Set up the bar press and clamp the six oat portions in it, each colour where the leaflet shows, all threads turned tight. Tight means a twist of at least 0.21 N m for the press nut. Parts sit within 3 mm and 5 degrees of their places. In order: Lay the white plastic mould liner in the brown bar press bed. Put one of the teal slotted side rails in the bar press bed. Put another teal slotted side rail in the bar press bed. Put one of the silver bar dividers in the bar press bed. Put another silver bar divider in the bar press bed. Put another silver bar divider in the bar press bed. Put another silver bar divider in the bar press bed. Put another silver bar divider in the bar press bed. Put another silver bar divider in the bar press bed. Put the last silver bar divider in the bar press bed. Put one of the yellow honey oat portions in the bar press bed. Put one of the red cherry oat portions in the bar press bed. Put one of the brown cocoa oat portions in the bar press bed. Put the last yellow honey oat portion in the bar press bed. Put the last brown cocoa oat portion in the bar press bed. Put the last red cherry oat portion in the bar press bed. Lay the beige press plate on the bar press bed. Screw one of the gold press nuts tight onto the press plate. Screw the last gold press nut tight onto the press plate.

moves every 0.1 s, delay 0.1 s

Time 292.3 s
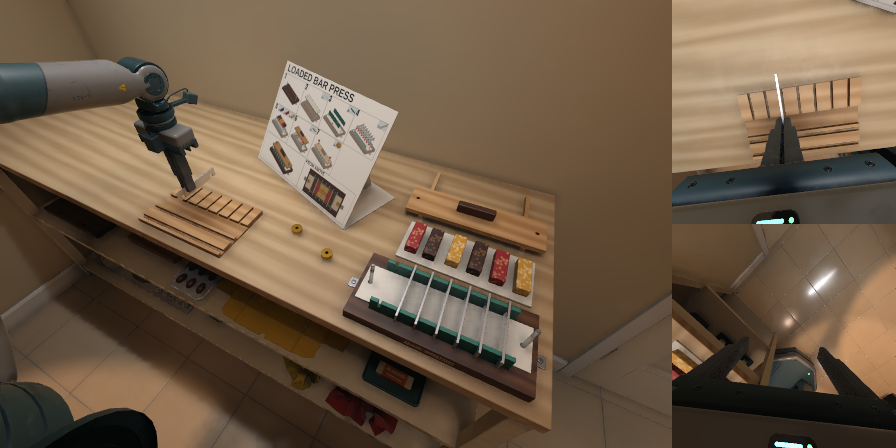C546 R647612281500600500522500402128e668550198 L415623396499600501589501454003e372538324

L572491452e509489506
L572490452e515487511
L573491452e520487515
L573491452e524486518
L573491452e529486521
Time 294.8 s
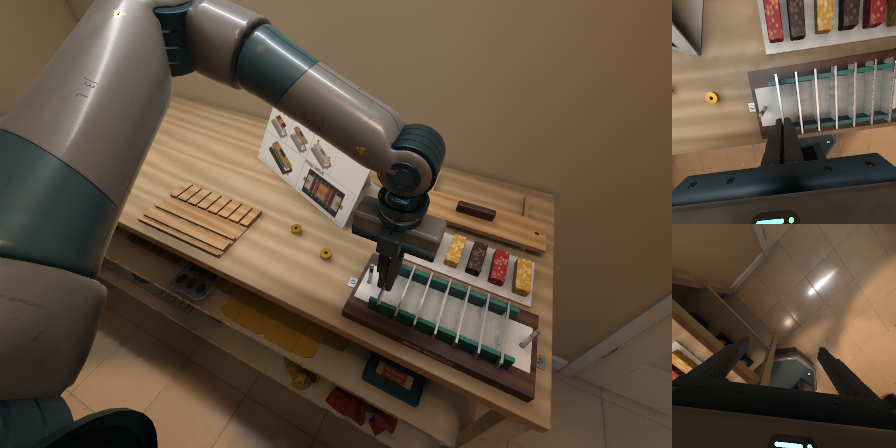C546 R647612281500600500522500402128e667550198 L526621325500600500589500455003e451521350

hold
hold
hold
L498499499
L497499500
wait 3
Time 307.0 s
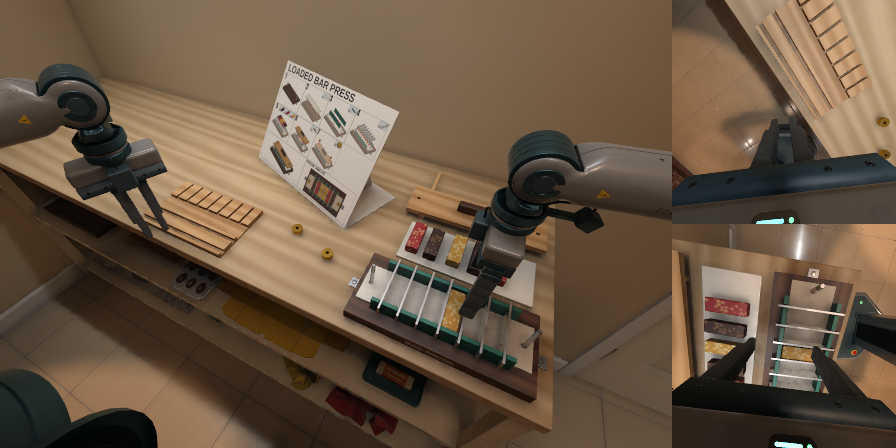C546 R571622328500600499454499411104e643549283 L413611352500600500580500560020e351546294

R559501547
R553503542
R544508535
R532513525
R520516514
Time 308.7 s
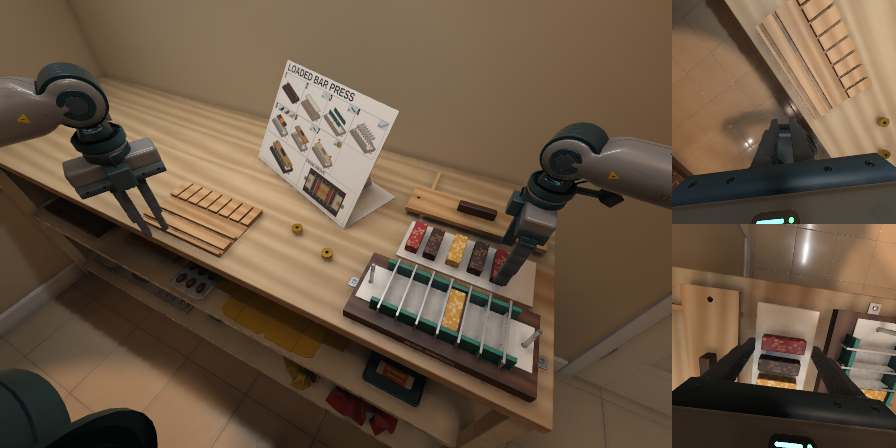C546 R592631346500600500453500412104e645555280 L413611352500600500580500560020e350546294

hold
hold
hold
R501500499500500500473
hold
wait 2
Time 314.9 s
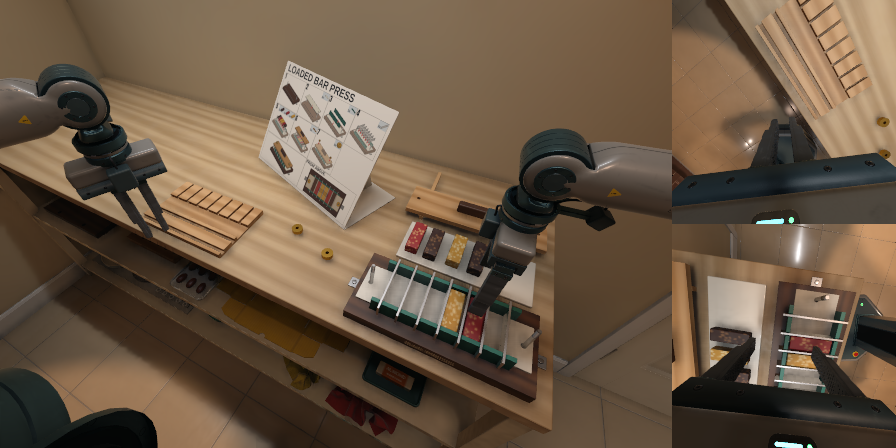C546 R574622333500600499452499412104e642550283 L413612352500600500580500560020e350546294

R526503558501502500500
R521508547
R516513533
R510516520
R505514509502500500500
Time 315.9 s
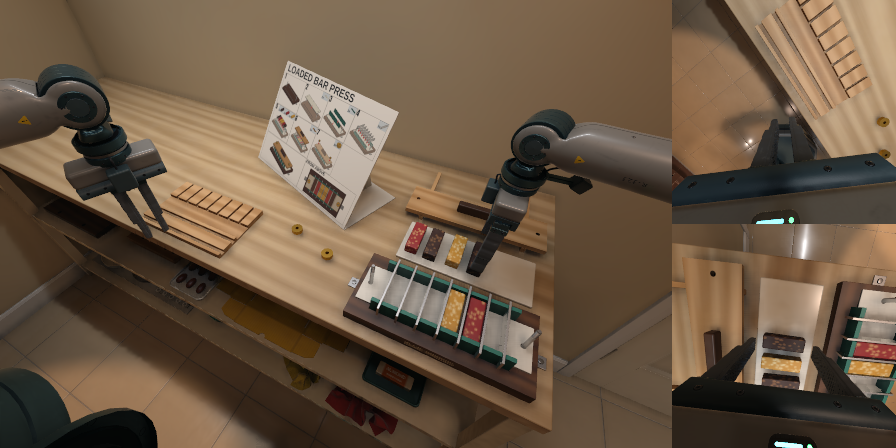C546 R582628352500600500451500413104e638553288 L413612351500600500580500560020e350546294

R501507499
R501513499
R501516499
R501514499
hold
R500505498
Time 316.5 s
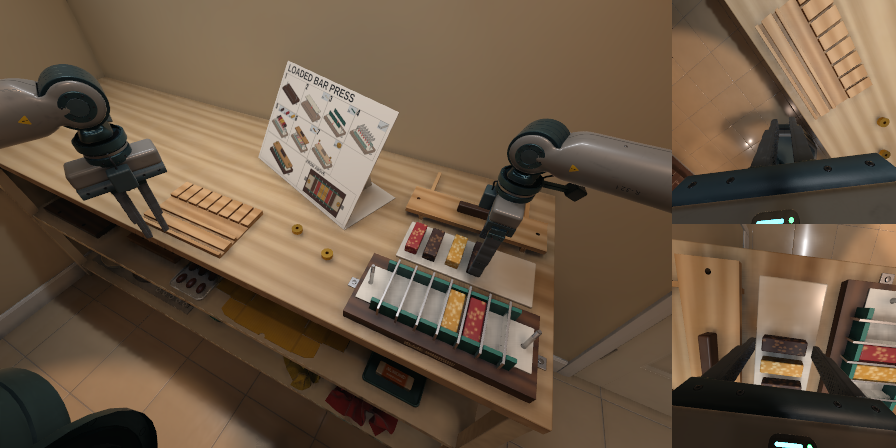C546 R582633352500600500451500413104e638556288 L413612351500600500580500560020e350546294

hold
hold
R501499499
R501499499500500500474
hold
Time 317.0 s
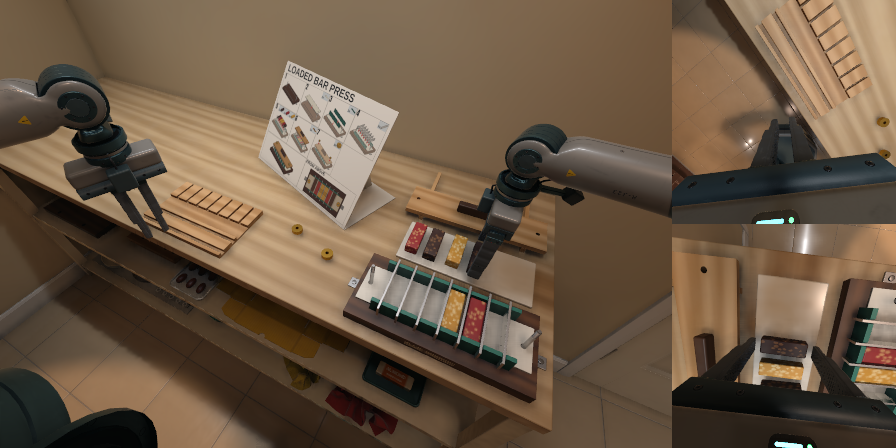C546 R582634352500600500451500413101e638557288 L413612351500600500580500560020e350546294

hold
hold
hold
hold
R500486498500500500496
R499473494501500500500
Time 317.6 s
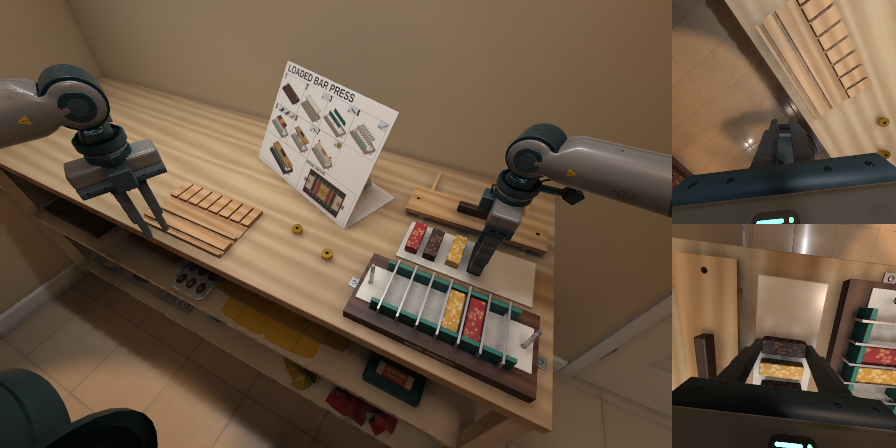C546 R582632352500600500451500413080e638556288 L413612351500600500580500560020e350546294

R496461479502499502500
R493457461503499505500
R490461444503499508500e531483463
R488468432504499509500 Le502498503
R487474426504498510500
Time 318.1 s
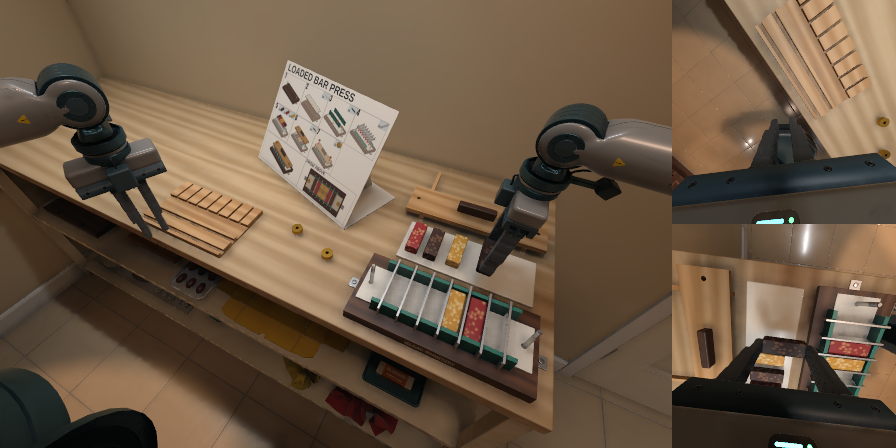C546 R580617337494600505452501412080e647548277 L413611351500600500580500560020e350546294

R486477426503498510500
R487483433503498509500
R489490443502498508500
R491503456501499506500
R494514467501499505500
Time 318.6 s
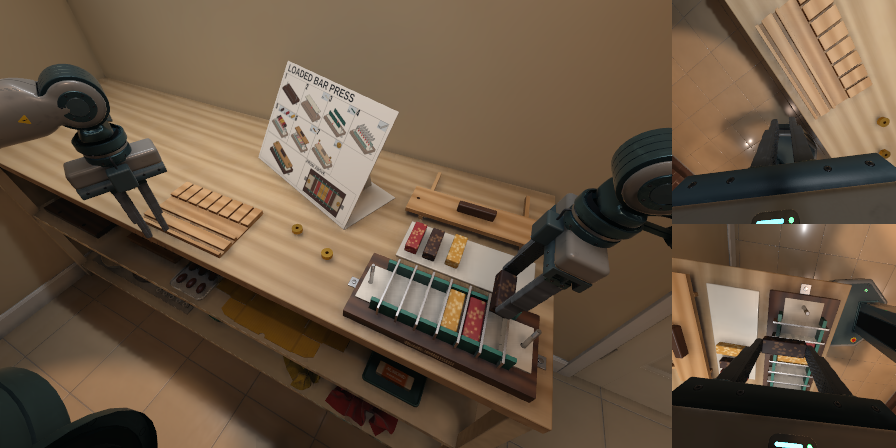C546 R575613313483598509454500411080e658548261 L413612352500600500580500560020e350546294

R496520479
R498520487
R499514494
R500507497
hold
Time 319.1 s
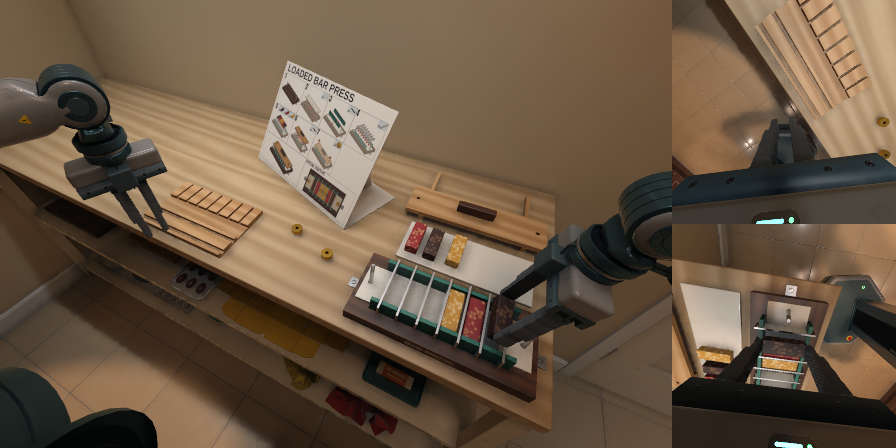C546 R573619308480597510454499411080e659553257 L413612352500600500580500560020e350546294

hold
hold
R502501499
R502502499
R502503499
R502503499
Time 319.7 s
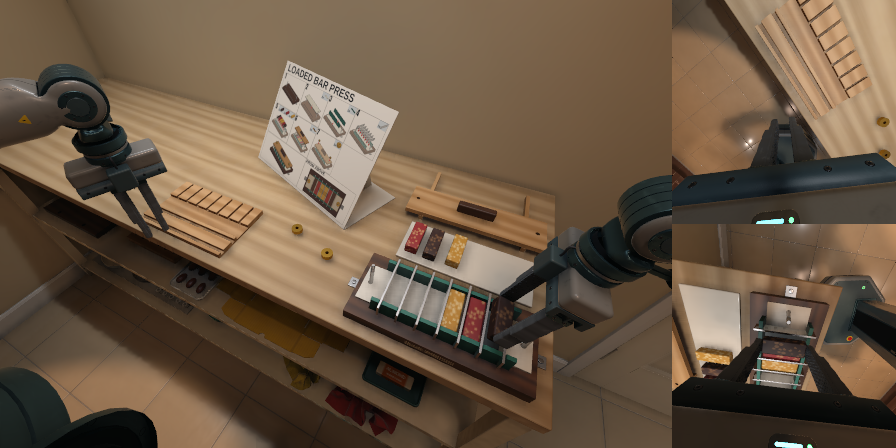C546 R574620308480597510454499411080e660554257 L413612352500600500580500560020e350546294

hold
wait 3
R500500499
hold
R500501499
R500502498
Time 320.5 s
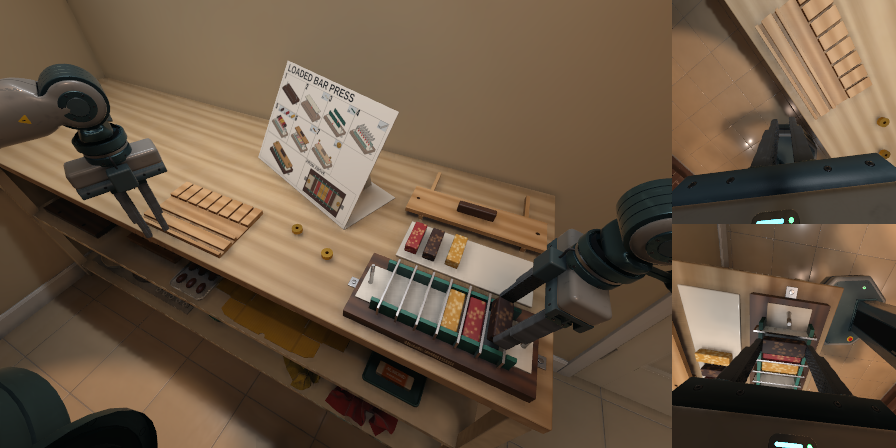C546 R574621308480597510454499411080e660554256 L413612352500600500580500560020e350546294

R501503498500501499500
R502503497499501498500
R502504498497500493500
R500506499495500489500
R498508501493500485500
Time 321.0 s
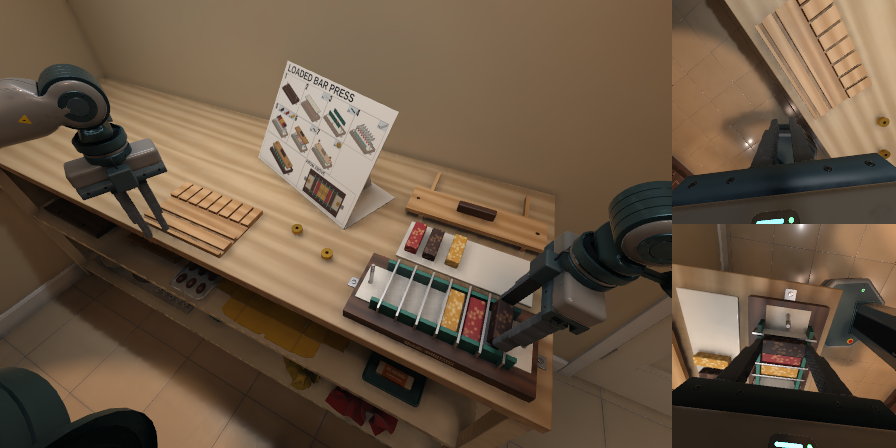C546 R574623308485599507454500411080e658554261 L413612352500600500580500560020e350546294

R497509501492500484500
R498508501494500488500
R499505500
hold
hold
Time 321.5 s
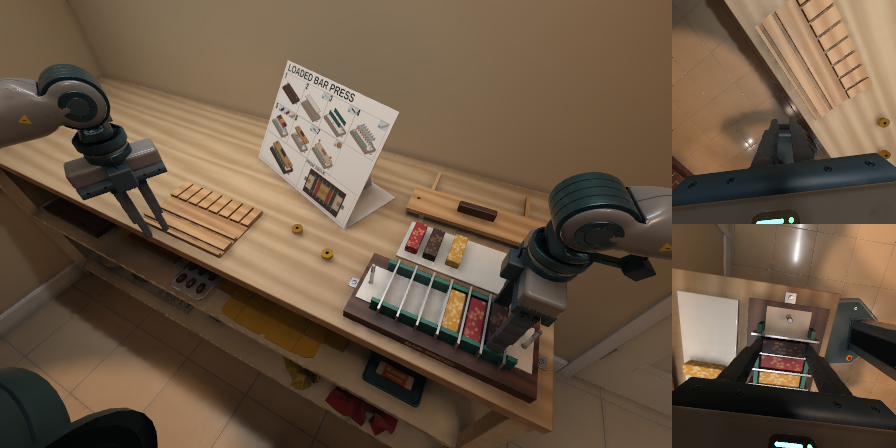C546 R574626308500600500454500411080e651553273 L413612352500600500580500560020e351546294

R500500498
hold
hold
hold
R501499499500500500524
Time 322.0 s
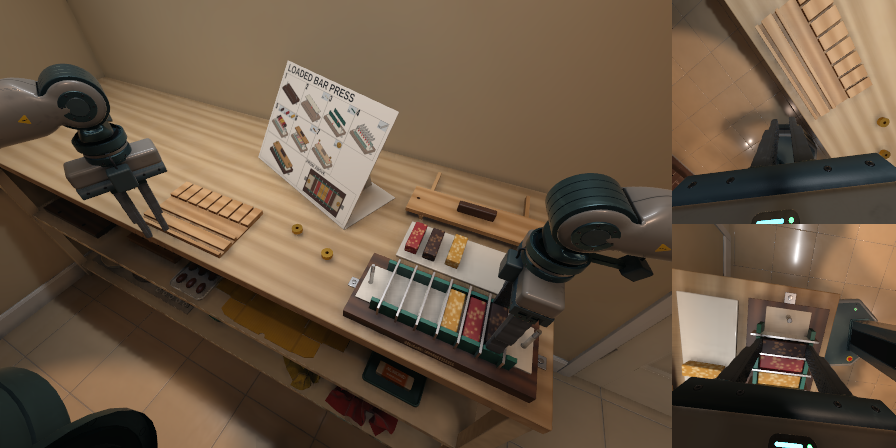C546 R573626308500600500454500411080e651553273 L413612352500600500580500560020e351546294

hold
hold
hold
R500498500
R500490505
R500483515
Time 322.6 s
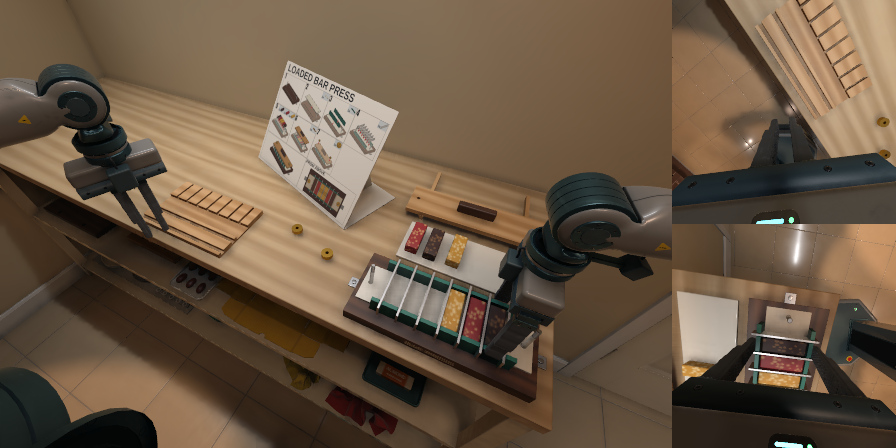C546 R573625309500600500454500411104e650553273 L413612352500600500580500560020e350546294

R499484536e490489515
R499490556500501500500e480492526
R498496572e475495532
R498500579501502500500
R498501580
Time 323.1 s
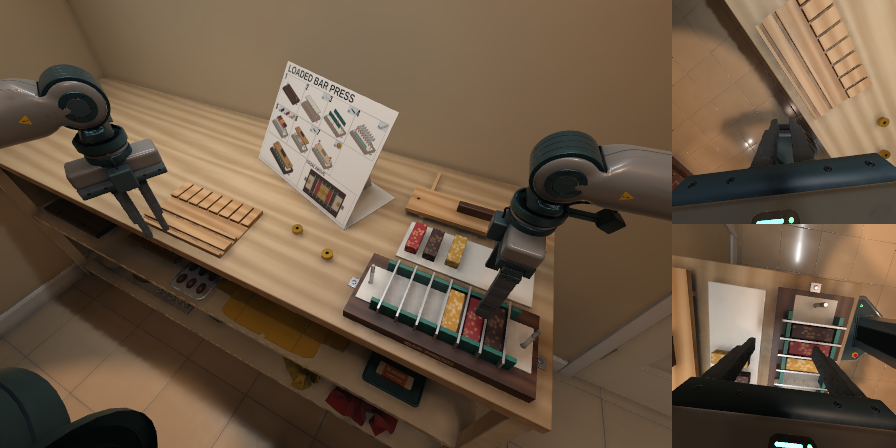C546 R573622330500600499453499412104e643550283 L413612352500600500580500560020e351546294

R498502577
R499505566501501500500
R499509553
R500514535
R500516519502501500500
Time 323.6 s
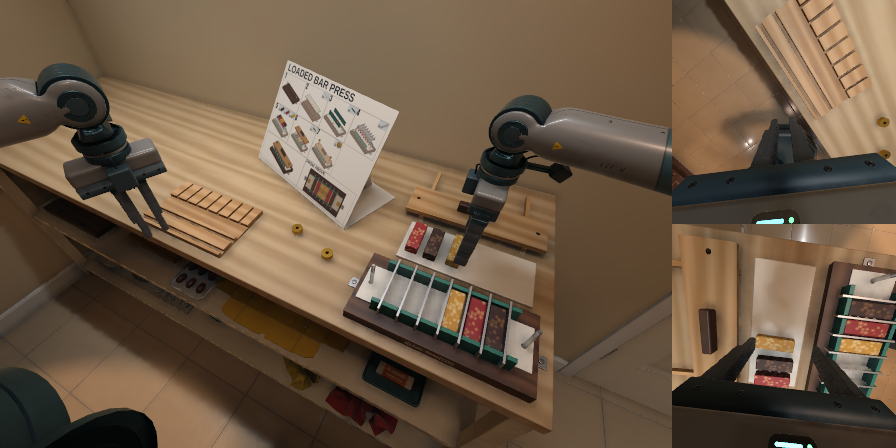C546 R572624355500600498452498412104e631552294 L413612351500600500580500560020e351546293

R501513508
hold
hold
hold
hold
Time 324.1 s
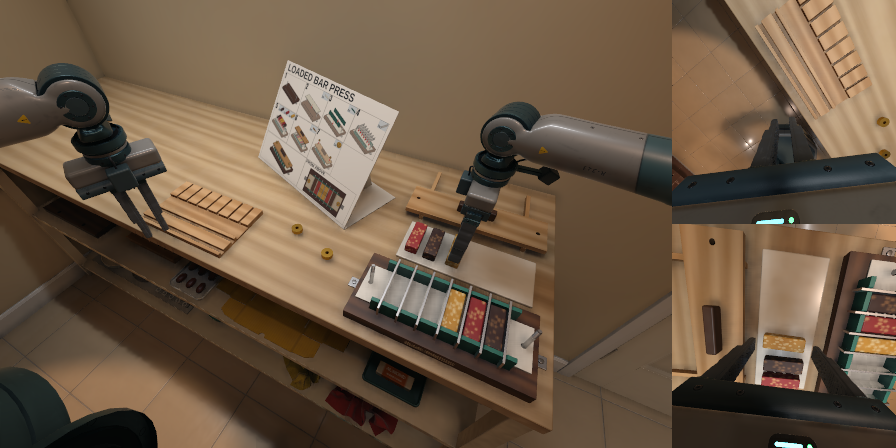C546 R572628357500600500451500413104e630554295 L413612351500600500580500560020e351546294

R501507499
R501513498
R501517498
R501515498
hold
R500504499
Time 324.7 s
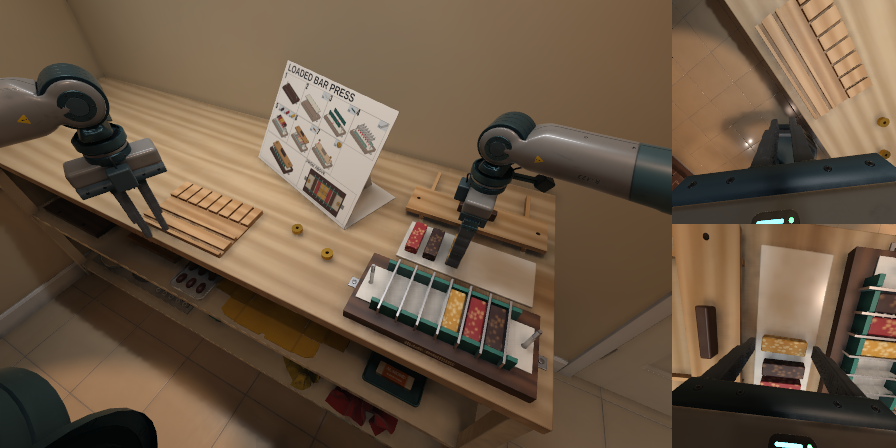C546 R572633357500600500451500413104e630557295 L413612351500600500580500560020e350546294

hold
hold
R501499499500500500473
hold
hold
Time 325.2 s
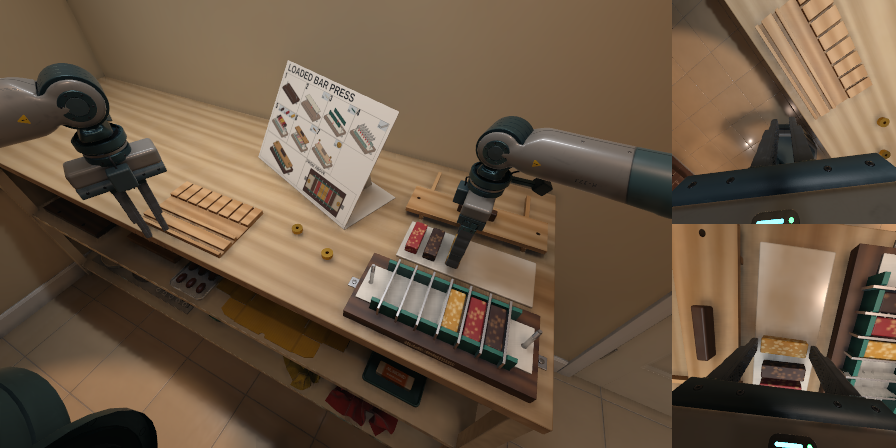C546 R572633357500600500451500413081e630557295 L413612351500600500580500560020e351546294

hold
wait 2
R499487497500500500496
R497475494
R490462482502500502500
R482458468503499505500e515479487
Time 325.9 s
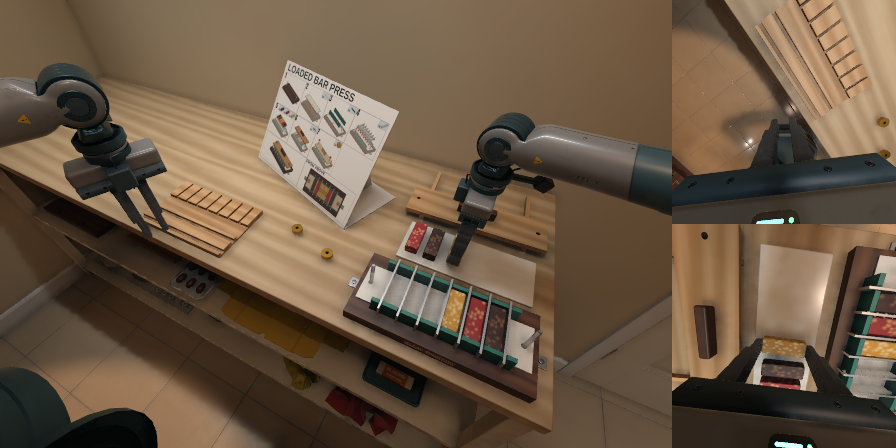C546 R571629356500600500451500413080e631554294 L413612351500600500580500560020e350546293

R474461452504498507500
R468467442504498509500
R465474437504498510500
R464477437504498510500
R468483443503498509500
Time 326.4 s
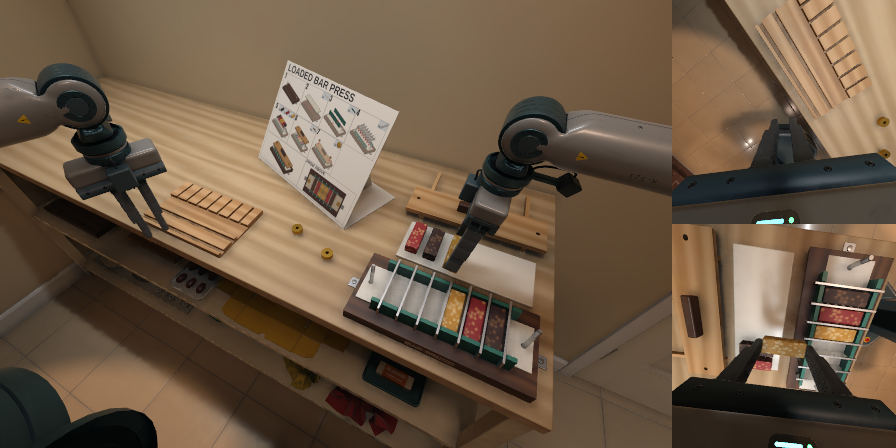C546 R560616338490599507453501412080e639549287 L413612352500600500580500560020e350546294

R473490452502499508500
R479502462501499507500e507505492
R484513472501499505500e506512495
R490519482e503513497
R495519489
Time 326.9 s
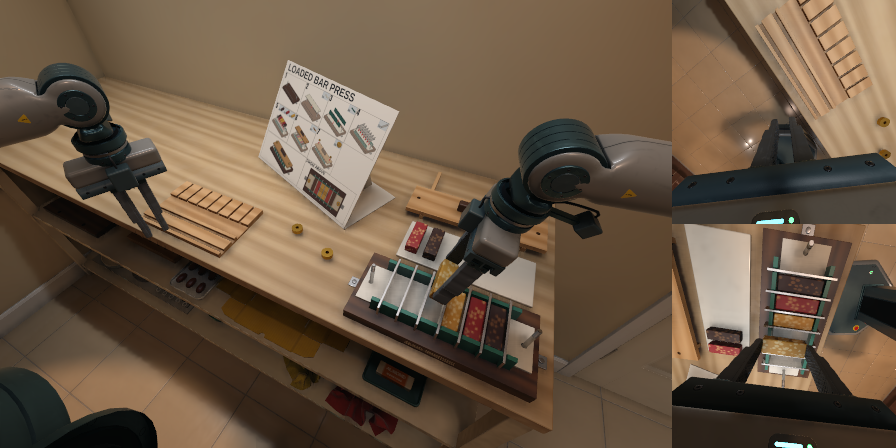C546 R551615322481598510454500411080e642551284 L413611352500600500580500560020e351545294

R498514495500500501500
hold
hold
hold
hold
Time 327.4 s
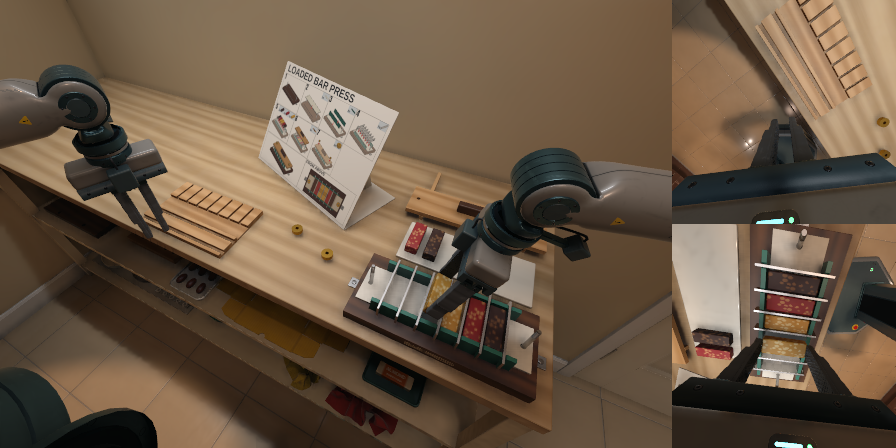C546 R550620320480598510454499411080e642554283 L413612352500600500580500560020e351546294

R502500498
R502502498
R502503498
R502503499
R502503499
R502503499500500499500
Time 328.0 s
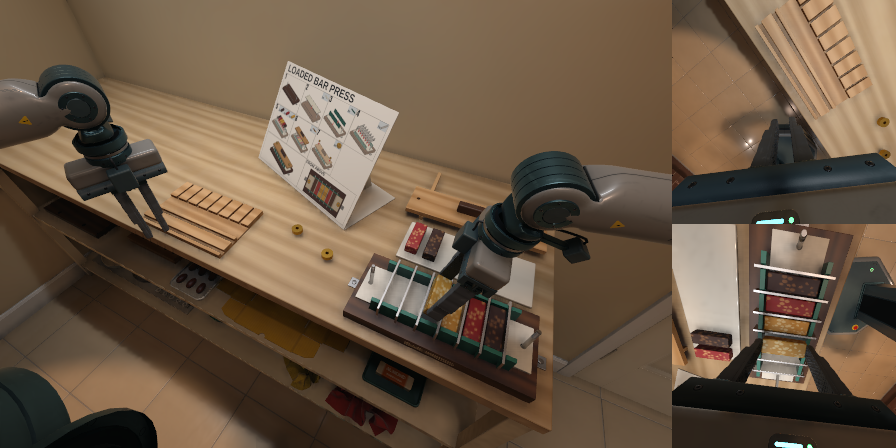C546 R550621320480598510454499411080e643555283 L413612352500600500580500560020e350546294

R502503498
R503503498499500497500
R502504498497500493500
R500505499495500489500
R498508500493500485500
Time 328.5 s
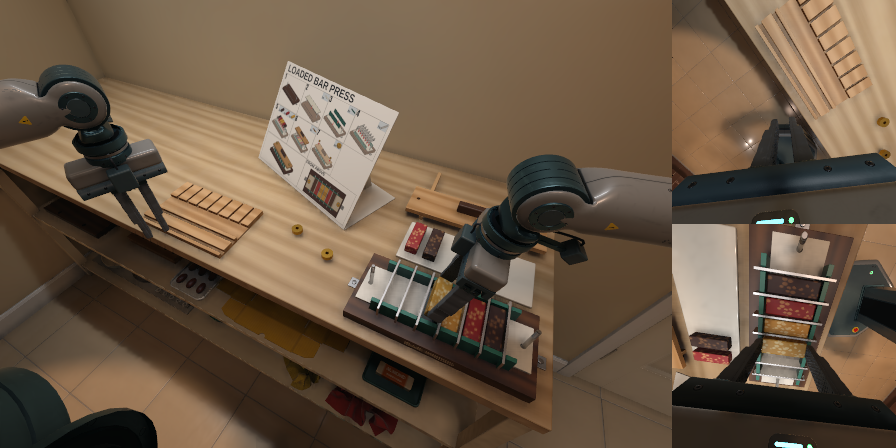C546 R550623320486599507454500411080e640555286 L413612352500600500580500560020e350546294

R498510500492500484500
R499508500494500488500
R499505499
R500502499
hold
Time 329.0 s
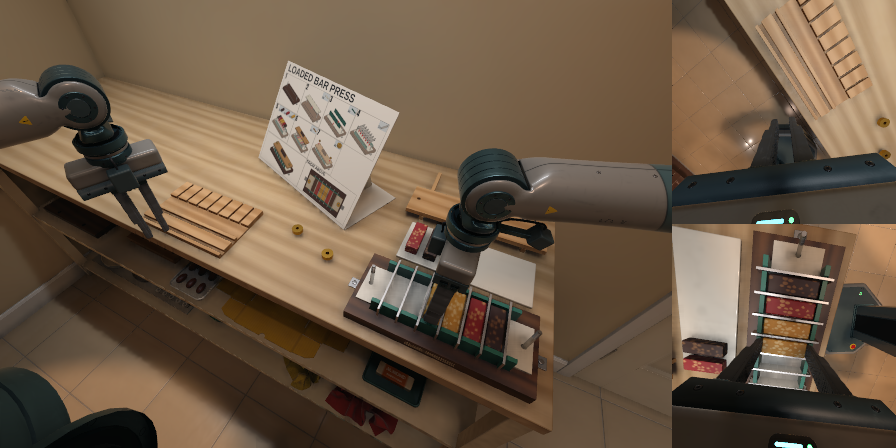C546 R550626320501600499454500411080e631553295 L413612351500600500580500560020e351546294

hold
hold
hold
hold
R501499498500500500524
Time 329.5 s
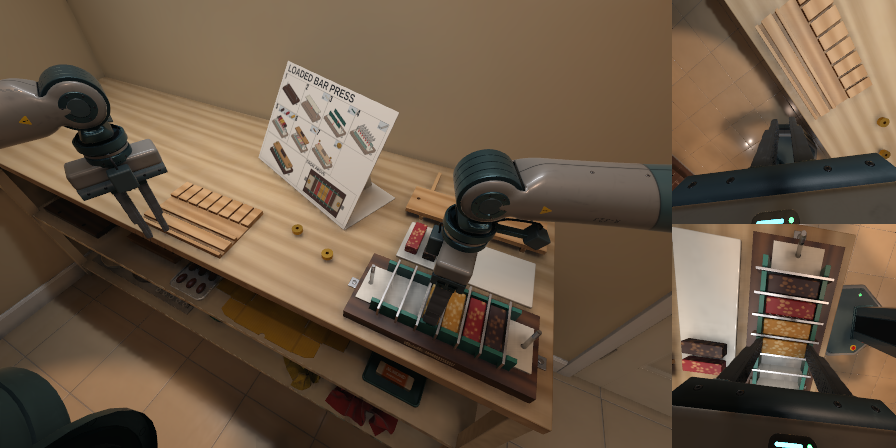C546 R550626320501600499454500411080e630553295 L413612352500600500580500560020e351546294

hold
hold
R500500499
R501495502
R502486507
R506483521
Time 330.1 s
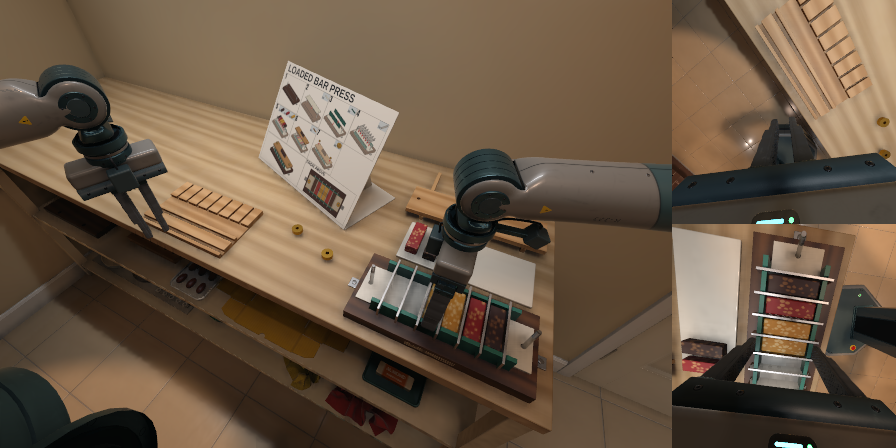C546 R550625321501600499454500411104e630552295 L413612352500600500580500560020e351546294

R511487540
R515493557501501501500
R518498568e490499508
R519500570
R519500569
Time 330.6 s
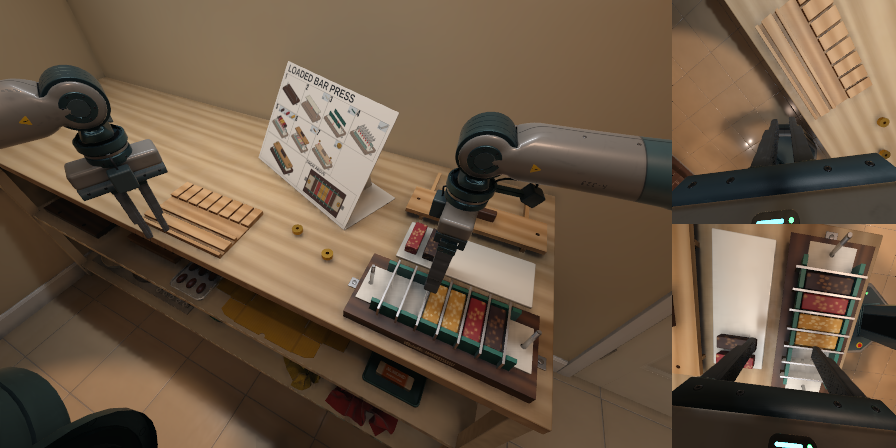C546 R556623345500600499454499411104e627551298 L413612352500600500580500560020e351546294

R517503562
R514508551
R510513536
R507516521
R504514510
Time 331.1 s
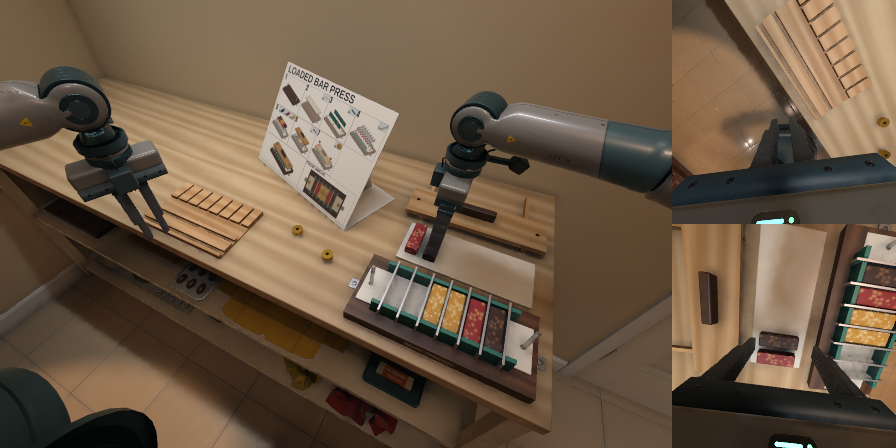C546 R560627362500600499454499411104e621553302 L413613351500600500580500560020e351546293

hold
R501503500501501500500
hold
hold
hold
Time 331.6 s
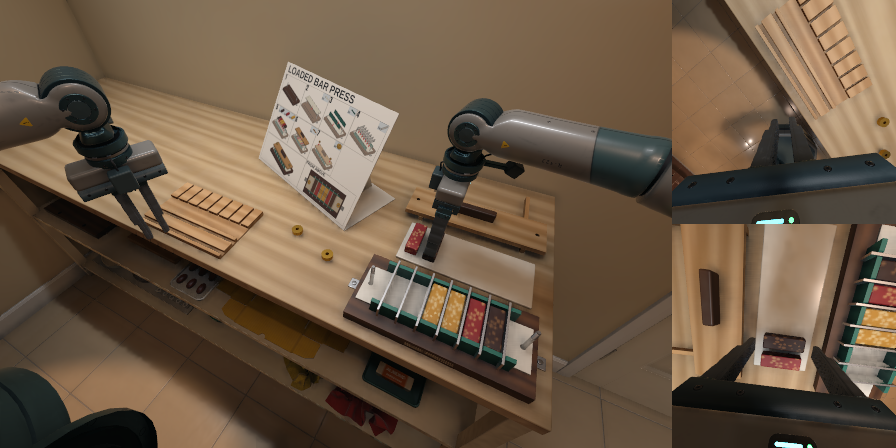C546 R560628362500600500453500412104e621555302 L413613351500600500580500560020e351546294

R501507499
R501514498
R501517498
R500515498
R500509499
hold
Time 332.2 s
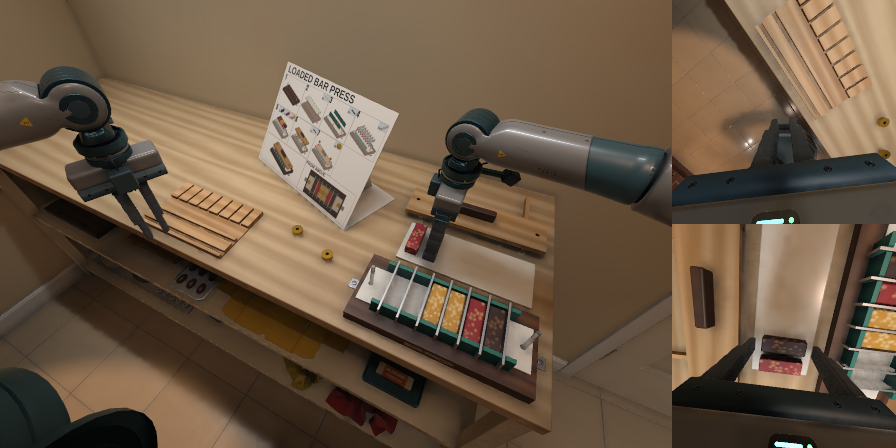C546 R560634362500600500453500412104e620558302 L413613351500600500580500560020e351546294

hold
R501500498
R501500498500500500474
hold
hold
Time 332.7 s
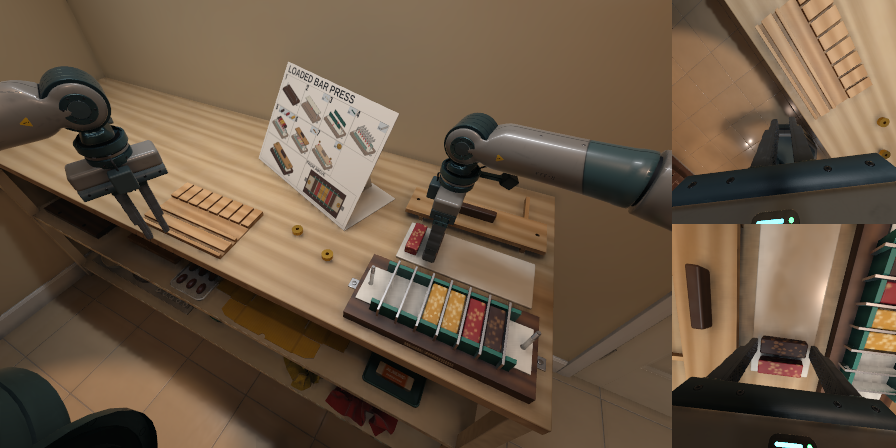C546 R560634362500600500453500412083e621558302 L413613351500600500580500560020e351546294

hold
R500499499500500500495
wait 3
R499484497
R495469492501500501500
R484458477503500504500
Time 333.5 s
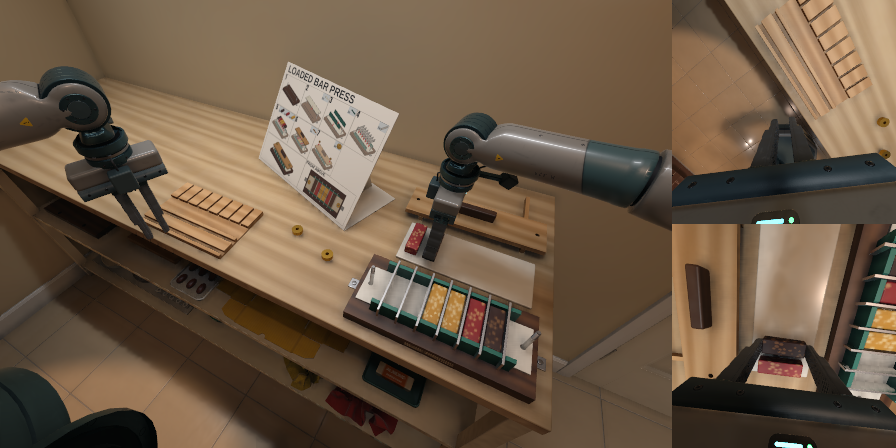C546 R560631362500600500453500412080e621556302 L413613351500600500580500560020e351546293

R470456459504499507500
R459461444504499509500e518485488 Le501499501
R453467436505499511500e516489488
R452474436504499511500
R456480441503499510500
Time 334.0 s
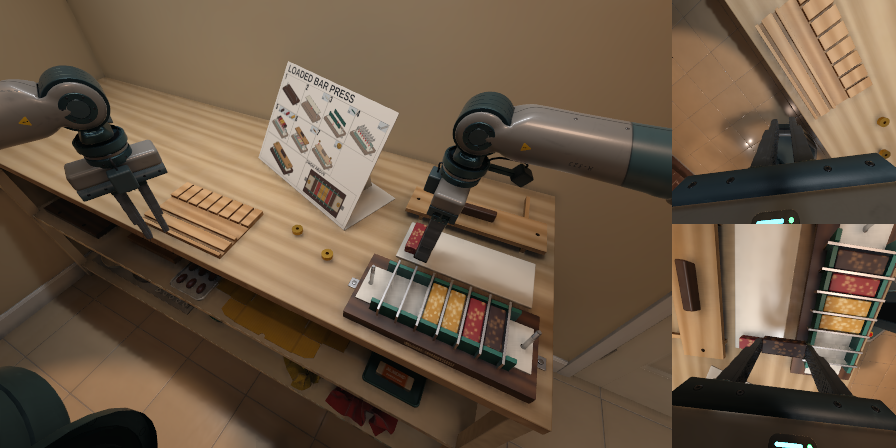C546 R547617345490599507453501412080e627549298 L413612351500600500580500560020e351545294

R464492451502499509500
R473505462502499507500
R483516475
R491519486
R496515493
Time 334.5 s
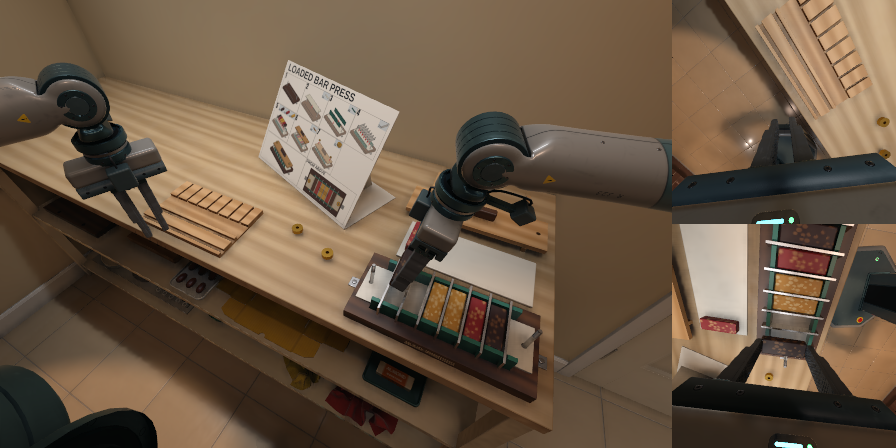C546 R535616329481598510454500411080e628553297 L413611352500600500580500560020e351545294

R498508497500500501500
R500503498
hold
hold
hold
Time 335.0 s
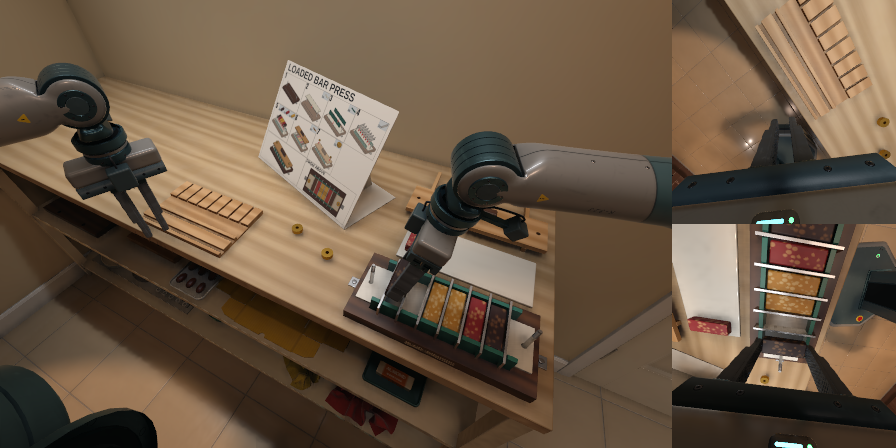C546 R534619328480597510454500411080e629555297 L413611352500600500580500560020e351545294

R502500499
R503502499500500499500
hold
R502502499
R501501499
hold
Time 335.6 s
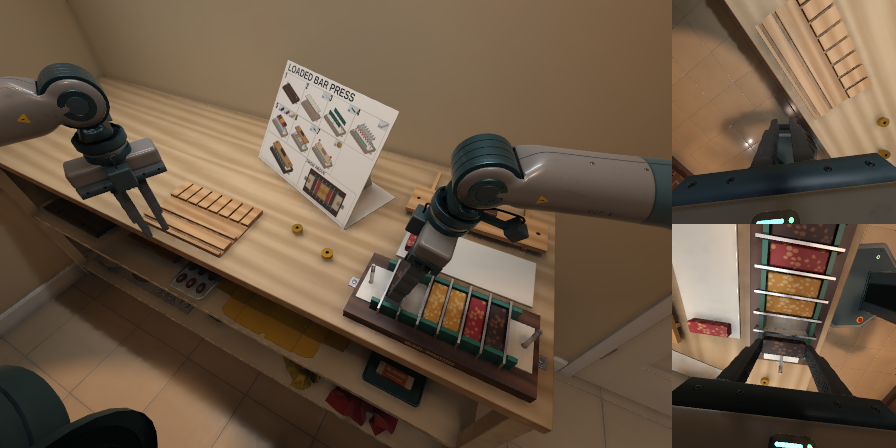C546 R534620328481598510454500411080e628555297 L413611352500600500580500560020e351545294

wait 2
R500500498
hold
R500502498500500501500
R501503498
R502503498500500500500
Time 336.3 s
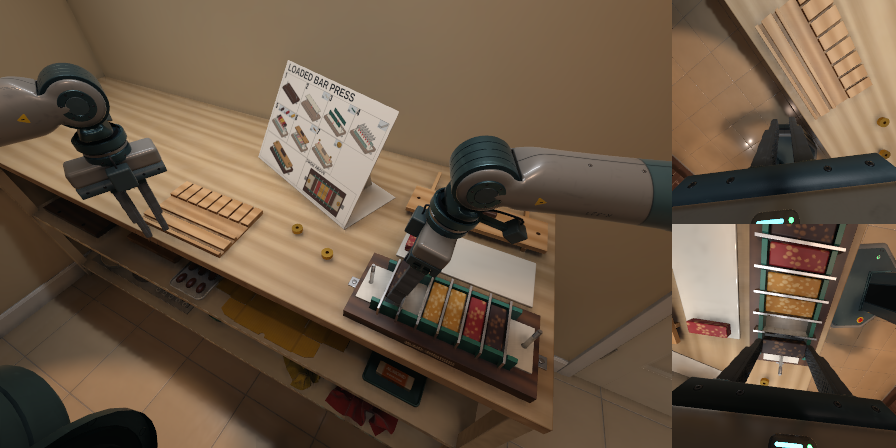C546 R534621328480598510454500411080e629556297 L413611352500600500580500560020e351545294

R503502498499500498500
R502503498497500493500
R500505499495500489500
R498508500493500485500
R498510500493500484500
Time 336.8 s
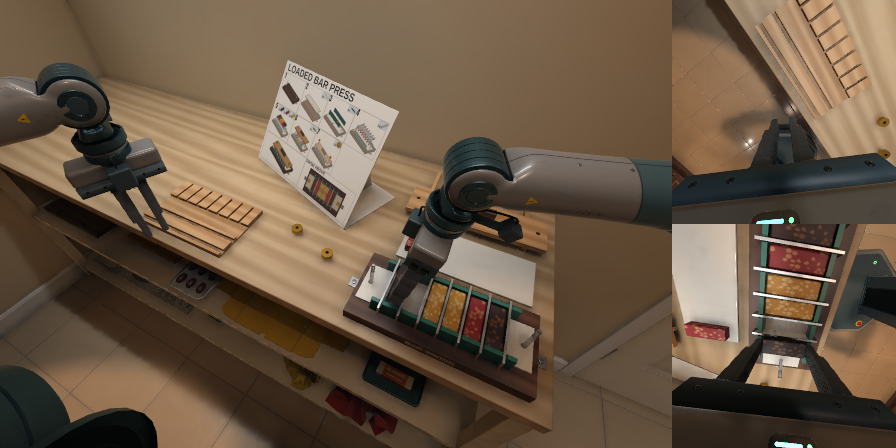C546 R534623328490599505454500411080e623554301 L413611352500600500580500560020e351545294

R498508500495500488500
R499505500497500493500
hold
hold
R501500499
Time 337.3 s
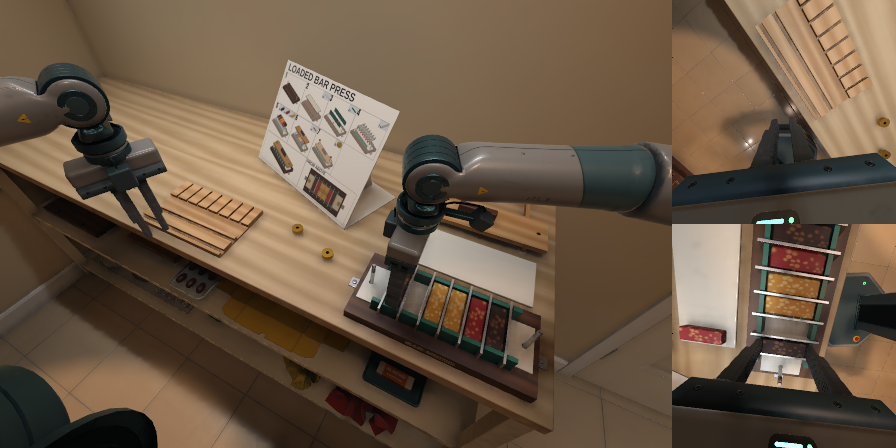C546 R534626328501600500454500411080e615553306 L414611351500600500580500560020e351545294

hold
hold
hold
R501499498500500500524
hold
hold
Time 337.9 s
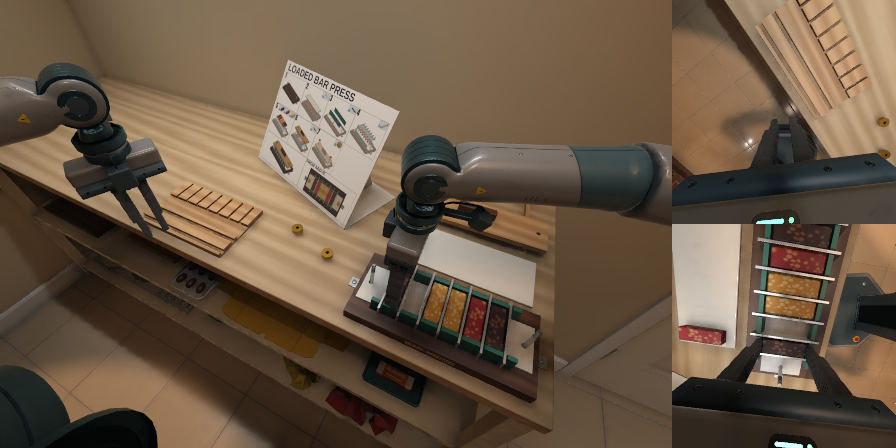C546 R534626328501600500454500411104e615553306 L414611352500600500580500560020e351545294

hold
R501498500
R502491504e500492500
R506483512
R513484528
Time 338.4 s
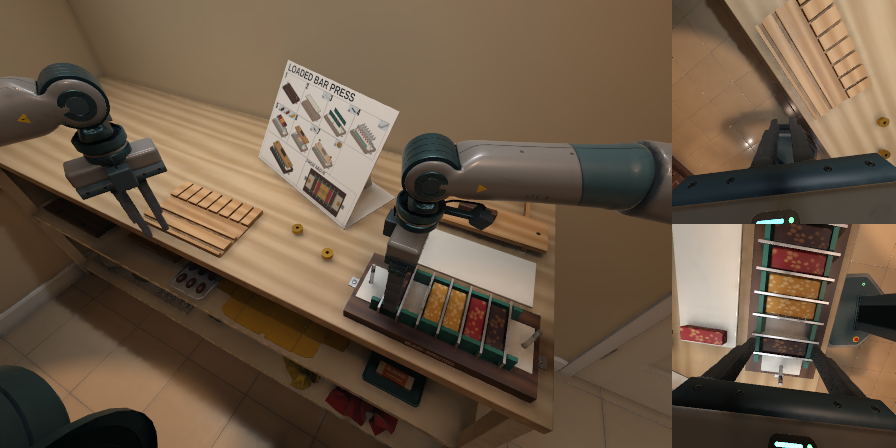C546 R534624330501600500454500411104e615551306 L413612352500600500580500560020e351545294

R521490545
R527496558500501501500
R530499565
R530499565
R528500561501501500500
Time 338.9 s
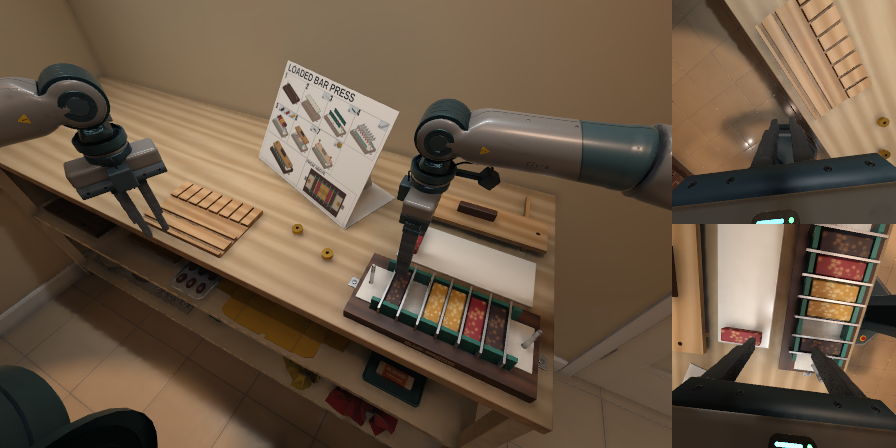C546 R545622354499600498454498411104e615551305 L413612351500600500580500560020e351545294

R524505551
R519510540
R513514525
R508515514
R504511505
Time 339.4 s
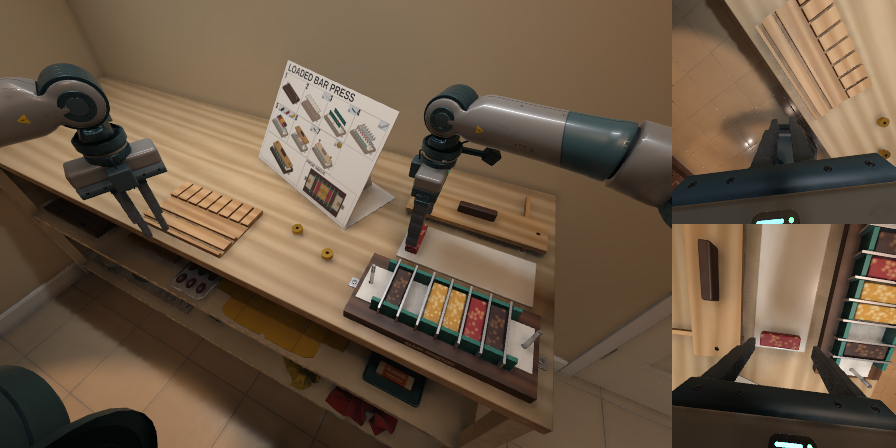C546 R551626367500600499453499412104e612553307 L413612351500600500580500560020e351545293

hold
hold
R500500499501500500500
hold
hold
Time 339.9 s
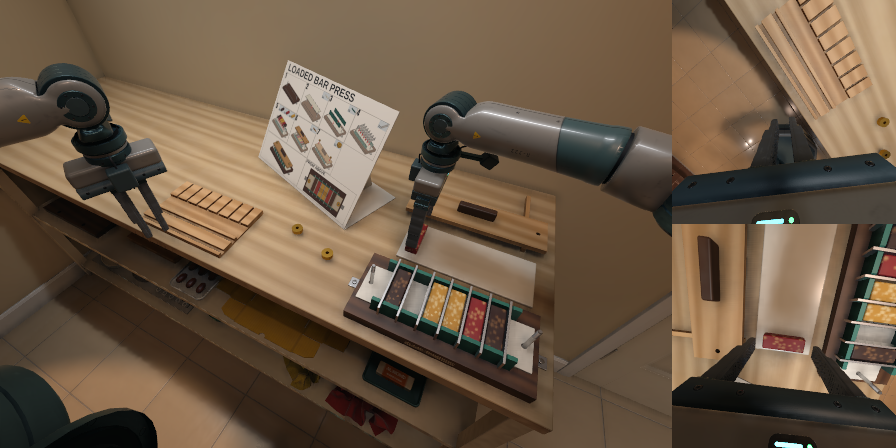C546 R551628367500600500453500412104e612554308 L413612351500600500580500560020e351545293

R501507499
R501514499
R501517499
R501515499
hold
